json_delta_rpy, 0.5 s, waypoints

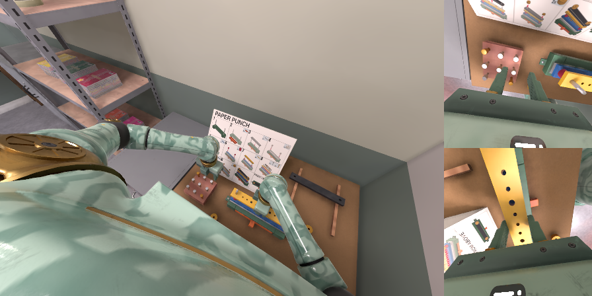R 331 4 127, 0 0 -100, -100 -1 0, 40. L 332 261 161, 0 0 -100, 0 -100 0, 43. Base. Camera 77 40 789, 53 33 -78, 53 -85 0

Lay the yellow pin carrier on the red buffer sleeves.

{"right": {"position": {"x": 0.0, "y": 0.0, "z": -4.0}, "rotation": {"roll": -0.2, "pitch": 0.2, "yaw": -0.4}, "grip": 0.50}, "left": {"position": {"x": 0.4, "y": 0.3, "z": 0.4}, "rotation": {"roll": 0.5, "pitch": 0.5, "yaw": 0.6}}, "base": {"forward": 0.0, "left": 0.0, "turn_left": -0.1}}
